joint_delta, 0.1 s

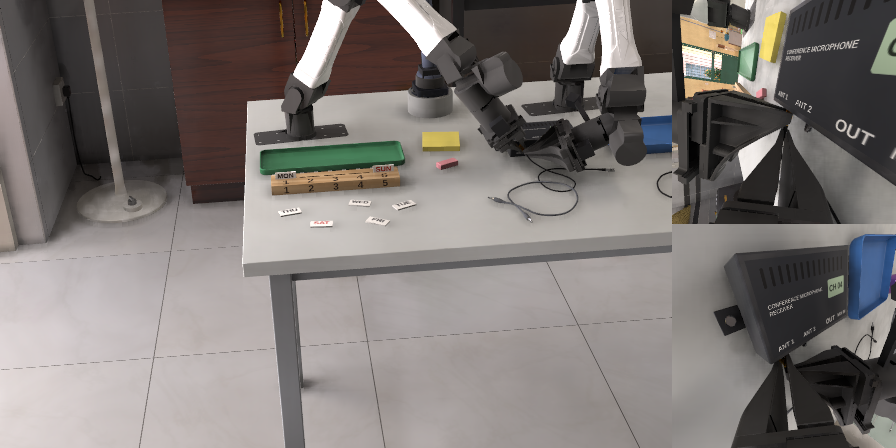R joints 48 27 103 17 70 60, 300 110 809, 8 60 -79, 8 79 61, 7. L joints 7 32 110 50 27 -10, 324 120 807, -20 -88 -44, 3 45 -89, 4. Camera 2025 -494 1624, -87 12 -48, 16 99 -5

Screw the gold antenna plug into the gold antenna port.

R528562336712582491493 L500500500500500500496
